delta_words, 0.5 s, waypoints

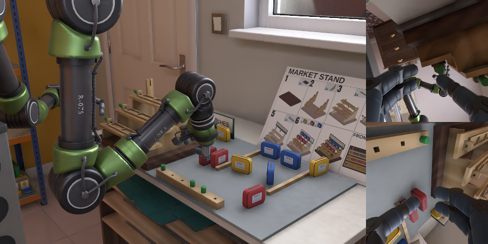R 18 437 1060, -18 65 74, -51 -70 49, 20, tips 0 -19 145, 12 18 147, -12 18 147. L -336 462 1425, 56 34 -76, 82 -38 43, 24, tips 0 21 145, 12 -21 147, -12 -20 147. Base. Camera 1419, -1 33 94, 100 3 0

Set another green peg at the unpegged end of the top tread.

R left 73 down 20 away 30 tipnear 26 ccw 54 tipright 31 open 1i500500500m500501500 L right 0 close 1t500500499i500500500m500500500 B500500500
